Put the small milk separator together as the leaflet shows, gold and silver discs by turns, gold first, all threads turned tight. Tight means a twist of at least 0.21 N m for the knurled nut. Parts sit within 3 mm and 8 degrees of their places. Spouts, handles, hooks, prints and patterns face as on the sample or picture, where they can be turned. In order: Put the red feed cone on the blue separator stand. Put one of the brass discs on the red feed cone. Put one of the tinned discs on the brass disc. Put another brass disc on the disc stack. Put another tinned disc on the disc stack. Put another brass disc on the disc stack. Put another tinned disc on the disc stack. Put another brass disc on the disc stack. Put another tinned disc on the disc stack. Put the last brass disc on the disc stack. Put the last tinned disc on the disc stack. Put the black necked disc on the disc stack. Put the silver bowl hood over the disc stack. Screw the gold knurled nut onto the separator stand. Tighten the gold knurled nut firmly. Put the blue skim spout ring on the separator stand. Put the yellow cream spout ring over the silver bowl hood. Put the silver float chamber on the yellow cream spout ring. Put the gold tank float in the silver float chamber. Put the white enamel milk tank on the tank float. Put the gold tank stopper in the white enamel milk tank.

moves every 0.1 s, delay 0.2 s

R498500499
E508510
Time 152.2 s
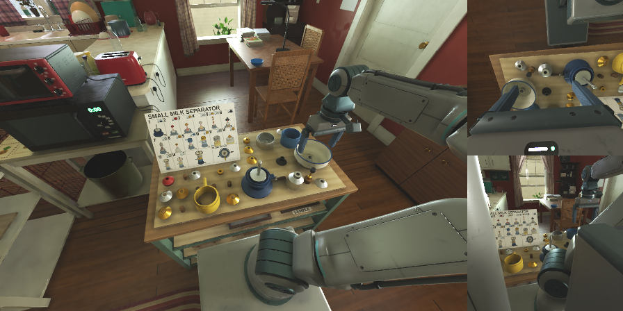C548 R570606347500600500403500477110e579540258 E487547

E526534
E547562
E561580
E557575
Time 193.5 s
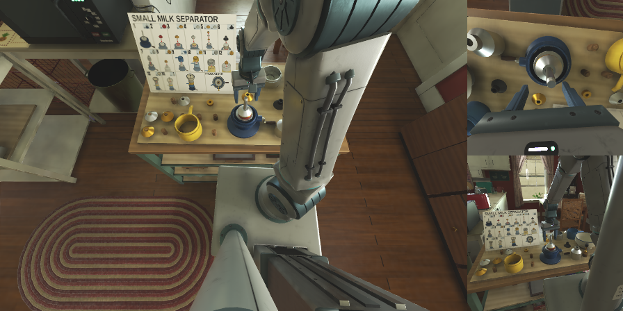C569 R514637360500600500401500485069e520521296 E503569

R506528541
R506530538
R504528528
R503523517
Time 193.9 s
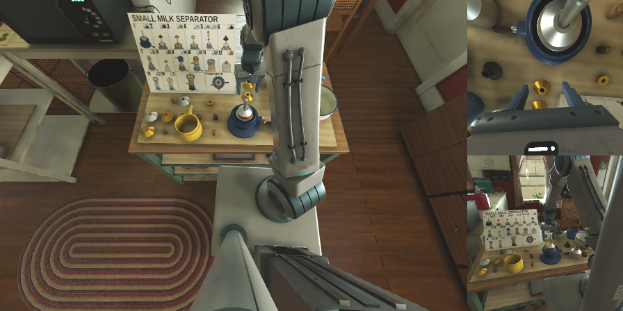C569 R516648378500600499401500485069e516532314 E503569

R501513507
hold
hold
hold
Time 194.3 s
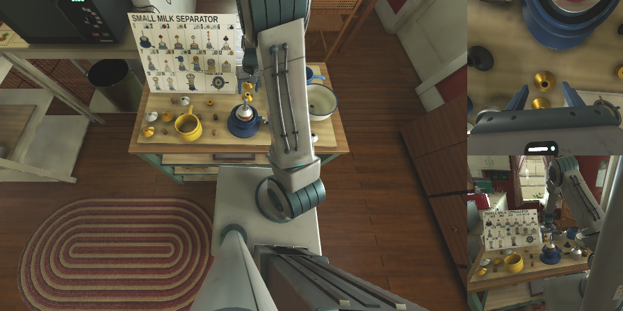C569 R517656385500600500401500485069e515537320 E503569

R500500500
hold
hold
R500510501
R500519502
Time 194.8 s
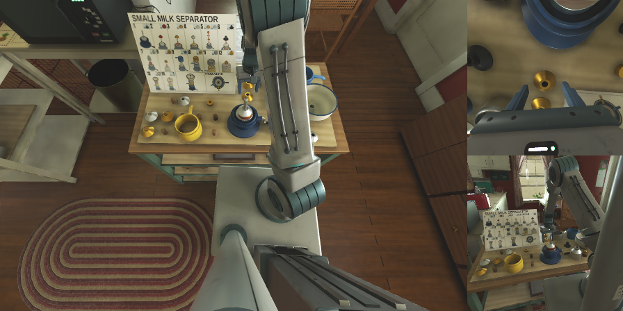C569 R517656385500600500401500485069e515537320 E503569

R501523502
R500518501
R500512499
R500506500
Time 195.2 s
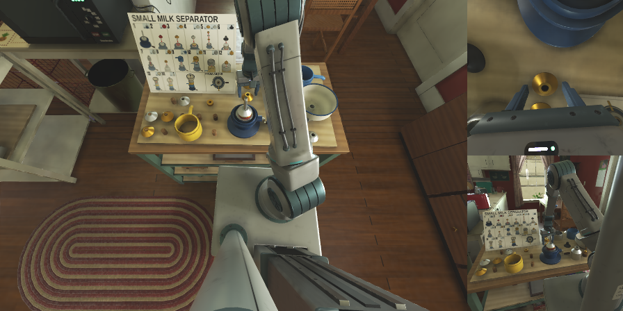C569 R517664385500600500401500486069e515541324 E503569

hold
hold
R500500500500500500483
hold
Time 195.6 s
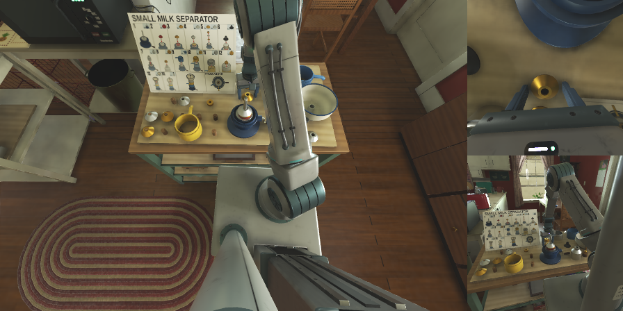C569 R517665385500600500401500485069e515542325 E503569

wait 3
R500500500500500500494
hold
hold
R500485499
R500468497
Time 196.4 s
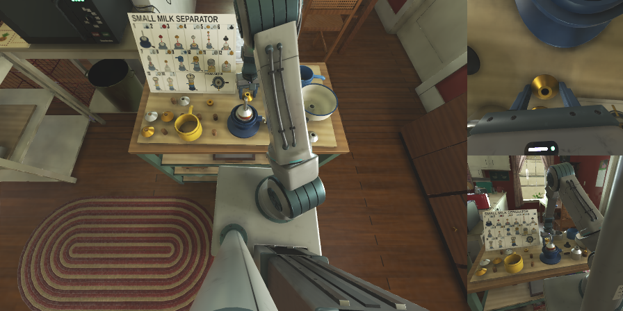C569 R517665385500600500401500485057e515542325 E503569

R500454493
R498450488
R497449482e503473462
R497450476
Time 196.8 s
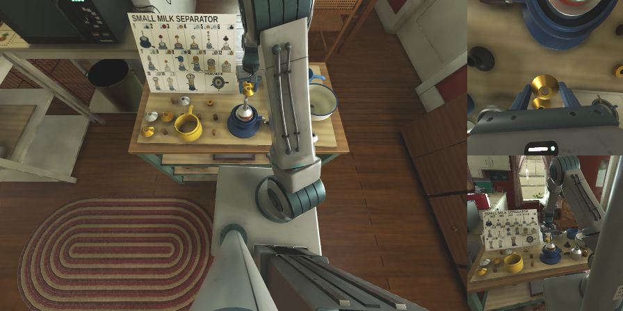C569 R517649383500600500401500485057e517533315 E503569

R496453471
R495456467
R494460462
R494464459
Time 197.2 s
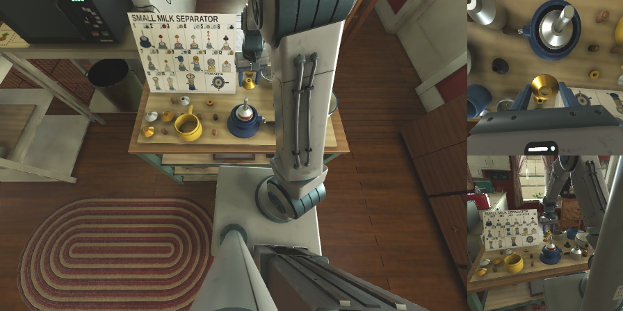C569 R515626369500600501401500485057e521522297 E503569

R494471455
R494480455
R494495464
R496506477499499500500
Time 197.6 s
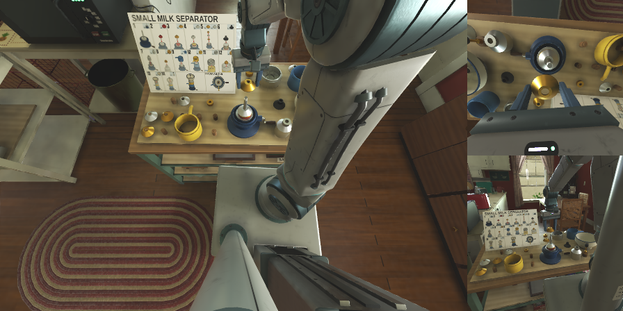C569 R512616351500600501401500485057e531514278 E503569

R498508490
hold
hold
hold
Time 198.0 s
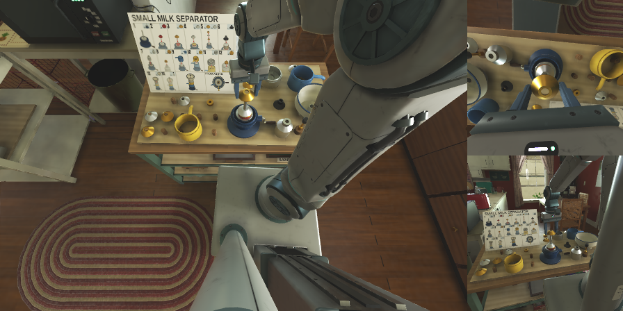C569 R512618347500600500401500484057e533514275 E503569

hold
R500500500
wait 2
R500510500
R500520501
R500524501
R500523500
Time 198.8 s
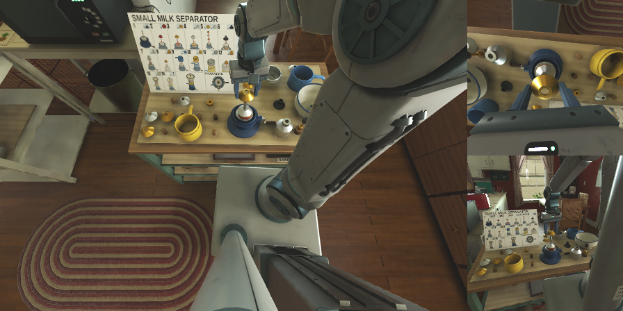C569 R511620347500600500401500485057e532514277 E503569

R500527499501500500500
R500533500
R500530500
R500522500
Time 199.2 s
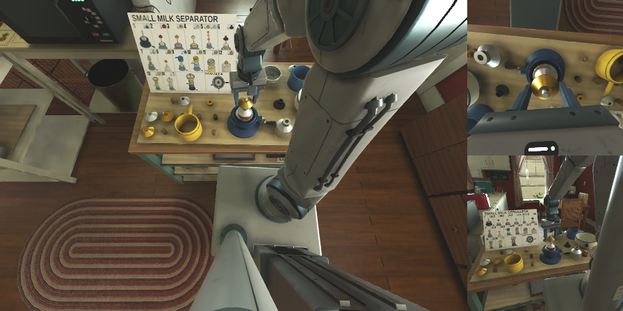C569 R511634347500600500401500485057e527516283 E503569

R500512500
R500506500500500500512
hold
hold
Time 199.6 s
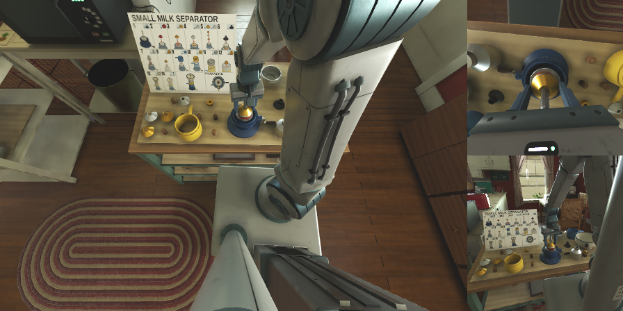C569 R511640347500600500401500485057e524517287 E503569

hold
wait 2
R501483500
R502466500500501500500
R506452498500505500500
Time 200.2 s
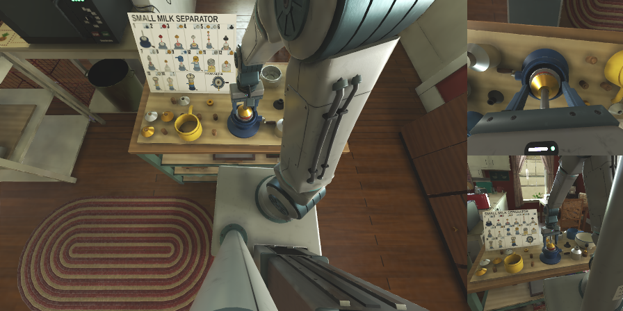C569 R512638347500600500401500485069e525517285 E503569

R511448497500511500500
R520448496500524500500
R528452494500536500500
R538460491500542500500
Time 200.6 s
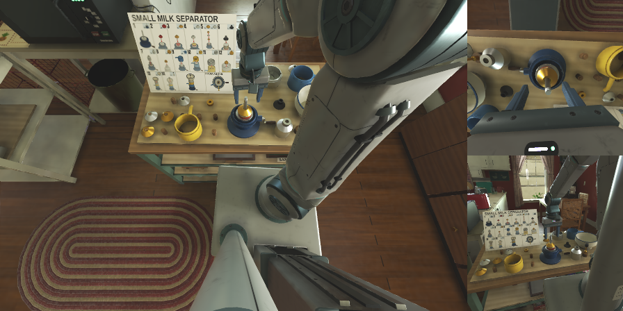C569 R516617346500600501400500502069e536513272 E503569

R544468489500543500500
R550478488499543500500
R553488488499543500500e518501479
R554499488500543500500
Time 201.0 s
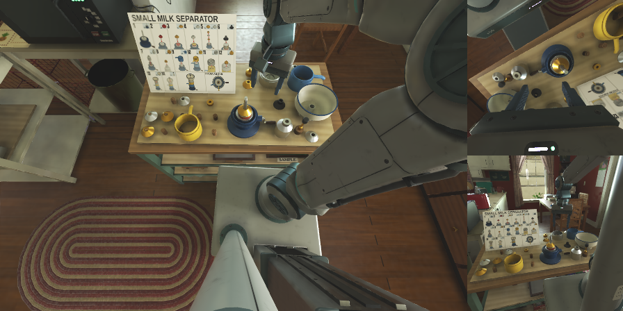C569 R531604343500600501415499553069e546513260 E503569

R554507487500543499500
R553515487500543499500
R550522488500543499500
R547529489500543500500
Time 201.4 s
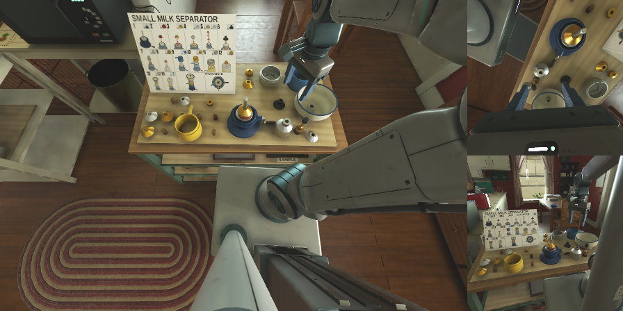C569 R557605337500600500470500595069e550513255 E503569

R543535490500542500500
R538540491500542500500
R534544492500543499500
R528549494499543499500
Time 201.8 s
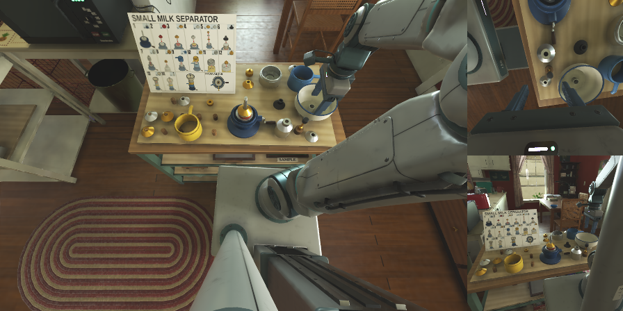C569 R575619332499600501531500595069e546513264 E503569

R523551495500542499500
R517553497500542500500e493516566
R513552497500540500500
R508546499500525499500
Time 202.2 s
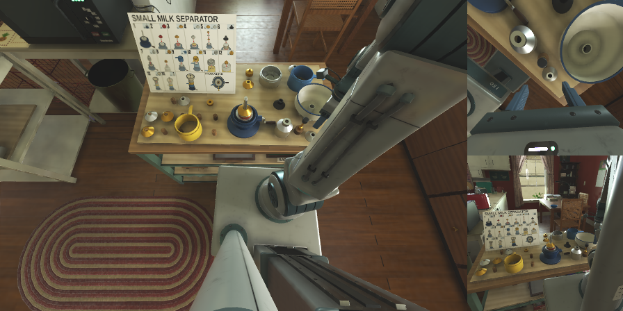C569 R584638330500600500576500565069e543517289 E503569

R504535499501510499500
R500518499
R499506500
R499500500500499500500
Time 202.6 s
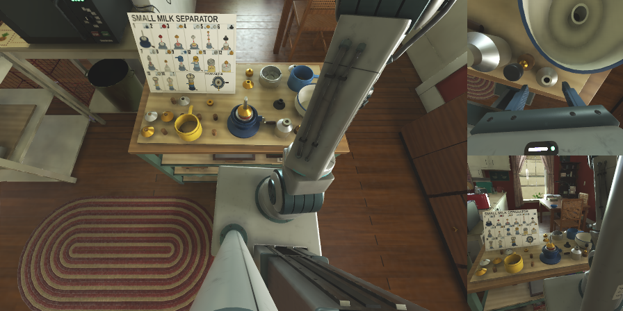C569 R587655329500600500592500538069e545523305 E503569

hold
hold
hold
R501509503
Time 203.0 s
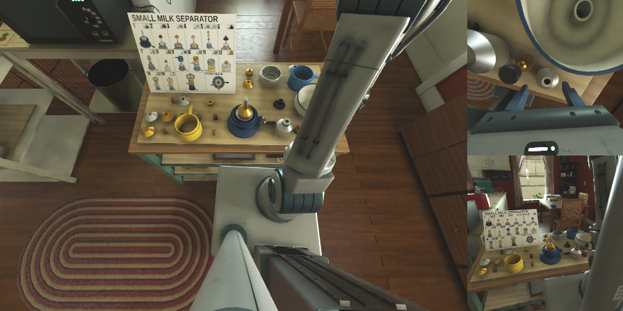C569 R587656329500600500592500539069e545523305 E503569

R502519505
R503522504
R502518502
R500512500
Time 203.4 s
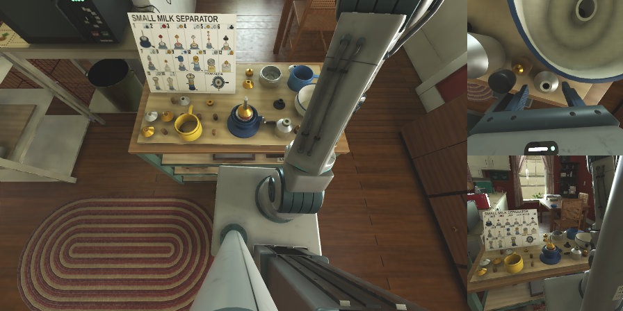C569 R588662331500600500592500539069e548527310 E503569

R500506500
R500502500
R500500500500500500483
hold
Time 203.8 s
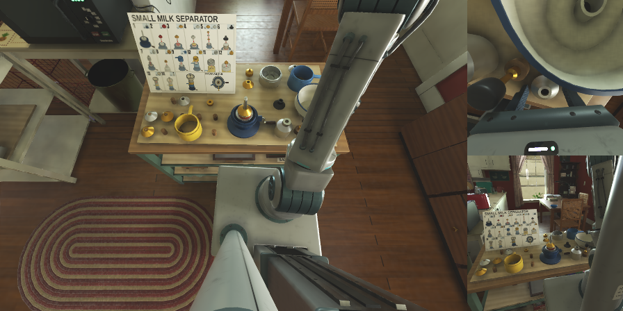C569 R588665331500600500592500539069e551528313 E503569

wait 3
R500500500500500500495
hold
hold
R500485500
R499468500500499500500
